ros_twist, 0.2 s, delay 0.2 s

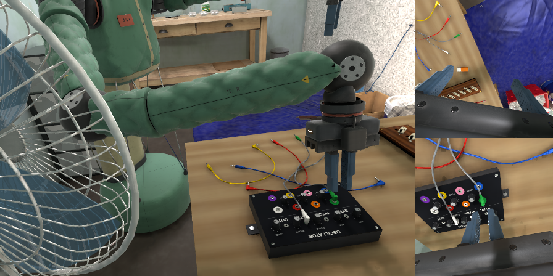R 988 -429 80, 15 -21 -97, 82 58 0, 16. L 899 -23 295, 0 0 -100, 0 100 0, 110. Camera 969 -866 409, -44 75 -50, 88 47 -7

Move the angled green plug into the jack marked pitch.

right_twist: {linear: {x: 0.002, y: -0.002, z: -0.011}, angular: {x: 0.00, y: 0.00, z: 0.00}}
right_gripper: {position: 0.016}
left_twist: {linear: {x: -0.002, y: -0.002, z: 0.002}, angular: {x: 0.00, y: 0.00, z: 0.00}}
left_gripper: {position: 0.110}
